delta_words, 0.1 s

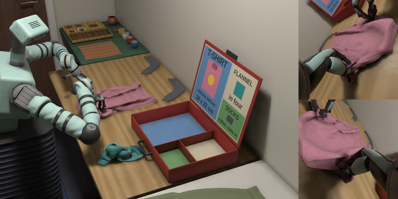R -280 1072 1696, -3 100 -3, 68 4 73, 0, tips 11 33 105, 18 41 105, 3 44 105. L -367 1072 1889, -3 100 0, -99 -3 14, 0, tips 13 -34 104, 17 -46 105, 1 -43 104. Base. Camera 1882, -1 51 86, 100 2 0

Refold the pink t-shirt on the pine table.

R right 6 up 24 near 2 tipnear 1 ccw 1 tipleft 1t507539475i497477485m501488493 L right 6 up 24 away 8 tipaway 1 tipleft 2t506463476i499523487m503510494 B500500500
